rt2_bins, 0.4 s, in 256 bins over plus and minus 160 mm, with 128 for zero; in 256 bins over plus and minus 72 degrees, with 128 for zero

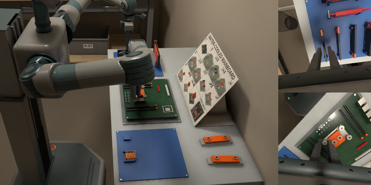R 455 -39 920, 0 0 -100, 71 71 0, 20. L 403 425 923, 0 0 -100, 10 -99 0, 23. Base. Camera 444 -1229 1863, 2 79 -61, 100 0 4

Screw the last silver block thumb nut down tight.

0 128 129 128 128 128 208 215 128 128 128 128 128 128 209 128 128 128
